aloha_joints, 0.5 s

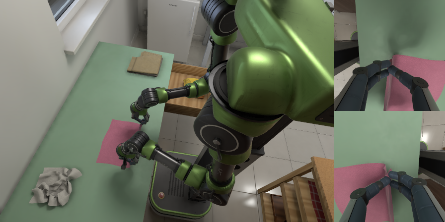R joints -25 -20 111 -15 -60 -151, 350 -118 217, -12 0 -99, -99 1 12, 0, tips 0 -6 143, 12 7 144, -12 7 145. L joints -23 -20 111 -14 -60 -154, 354 124 217, -11 0 -99, 99 -1 -11, 0, tips 0 6 142, 12 -6 145, -12 -6 145. Torso joints 744. Base. Camera 214 471 1190, 0 -58 -82, -99 -14 9
[-0.398, -0.353, 1.929, -0.246, -1.039, -2.681, 0.00, 0.000, 0.006, 0.142, 0.012, -0.006, 0.145, -0.012, -0.006, 0.145, -0.430, -0.356, 1.932, -0.270, -1.052, -2.633, 0.00, 0.000, -0.006, 0.143, 0.012, 0.007, 0.144, -0.012, 0.007, 0.145, 0.744, 0.000, 0.000, 0.000]

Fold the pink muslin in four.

[-0.305, -0.144, 1.814, -0.146, -1.220, -2.812, 0.00, 0.000, 0.000, 0.139, 0.012, -0.001, 0.143, -0.012, -0.001, 0.142, -0.321, -0.157, 1.824, -0.163, -1.222, -2.785, 0.00, 0.000, 0.000, 0.140, 0.012, 0.002, 0.143, -0.012, 0.001, 0.143, 0.744, 0.000, 0.000, 0.000]
